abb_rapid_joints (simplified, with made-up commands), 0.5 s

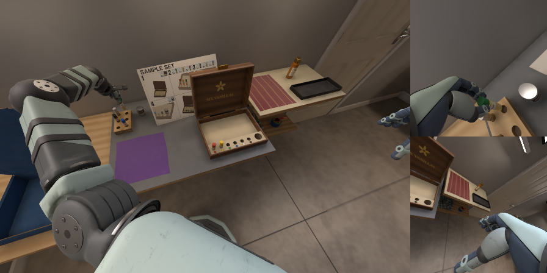R joints 160 52 56 111 77 -16 -35, 458 -276 383, -1 0 -100, 100 0 -1, 81, tips 13 -10 103, 18 89 104, 3 90 105, -11 90 102. L joints 130 62 9 58 33 -9 -36, 478 695 128, -1 0 -100, -64 -76 1, 11, tips 13 -27 104, 20 -51 105, 6 -50 105, -9 -34 52. Torso joints 788. Base. Head 24 55. Camera 120 32 650, 52 23 -82, 41 -91 0
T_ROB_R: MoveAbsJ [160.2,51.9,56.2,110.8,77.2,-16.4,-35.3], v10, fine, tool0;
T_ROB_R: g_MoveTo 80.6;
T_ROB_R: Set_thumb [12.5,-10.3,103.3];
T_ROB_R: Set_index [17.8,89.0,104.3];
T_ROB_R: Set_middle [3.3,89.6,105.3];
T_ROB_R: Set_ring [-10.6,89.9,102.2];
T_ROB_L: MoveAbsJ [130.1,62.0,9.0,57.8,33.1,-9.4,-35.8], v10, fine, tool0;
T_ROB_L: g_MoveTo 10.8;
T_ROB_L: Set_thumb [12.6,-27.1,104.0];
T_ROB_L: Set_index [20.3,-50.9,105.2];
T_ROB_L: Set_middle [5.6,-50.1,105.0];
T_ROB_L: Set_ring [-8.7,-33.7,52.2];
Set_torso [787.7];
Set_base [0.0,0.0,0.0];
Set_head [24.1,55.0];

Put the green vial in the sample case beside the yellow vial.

T_ROB_R: MoveAbsJ [160.1,51.8,56.2,110.7,77.1,-16.4,-35.4], v10, fine, tool0;
T_ROB_L: MoveAbsJ [157.7,65.9,2.6,87.2,46.7,6.0,-36.7], v300, fine, tool0;
T_ROB_L: g_MoveTo 0.0;
T_ROB_L: Set_thumb [14.2,-42.1,99.4];
T_ROB_L: Set_index [18.9,-41.7,102.7];
T_ROB_L: Set_middle [4.9,-42.9,102.2];
T_ROB_L: Set_ring [-8.7,-34.7,49.1];
